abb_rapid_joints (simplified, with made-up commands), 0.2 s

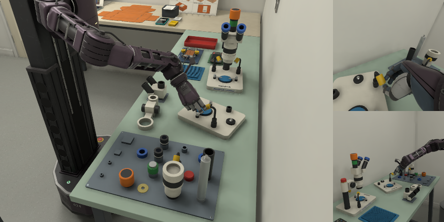R joints 82 36 -108 88 33 -65 147, 631 -170 97, 44 30 -84, 51 -86 -4, 9, tips 14 33 101, 20 56 104, 5 54 103, -8 34 53, -18 33 48. Torso joints 692. Base. Camera 732 -965 651, -23 78 -59, 96 28 0
MoveAbsJ [81.6,36.0,-108.0,88.2,33.3,-65.4,147.1], v10, fine, tool0;
g_MoveTo 8.9;
Set_thumb [13.5,33.2,100.8];
Set_index [19.8,55.7,104.5];
Set_middle [4.9,53.6,103.0];
Set_ring [-8.5,33.7,52.8];
Set_little [-17.6,33.1,47.7];
Set_torso [692.3];
Set_base [0.0,0.0,0.0];

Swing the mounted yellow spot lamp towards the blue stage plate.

MoveAbsJ [81.9,34.4,-108.2,88.3,33.7,-66.4,148.0], v80, fine, tool0;
g_MoveTo 27.1;
Set_thumb [12.3,19.4,104.5];
Set_index [19.9,59.0,104.9];
Set_middle [4.9,58.9,105.3];
Set_ring [-8.5,33.7,55.3];
Set_little [-17.6,32.6,49.4];
Set_torso [691.3];
Set_base [0.0,0.1,0.0];
